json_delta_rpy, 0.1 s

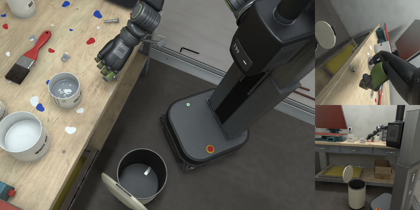R 540 -115 930, 31 -26 -91, 73 68 6, 23, tips 18 24 97, 20 77 98, 6 50 71, -12 46 64, -26 44 58. Camera 674 350 1736, -26 -34 -90, -91 39 12

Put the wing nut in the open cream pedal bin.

{"arm": {"position": {"x": -0.1, "y": 0.5, "z": 0.5}, "rotation": {"roll": -0.4, "pitch": -0.6, "yaw": 1.6}, "grip": 0.28}}
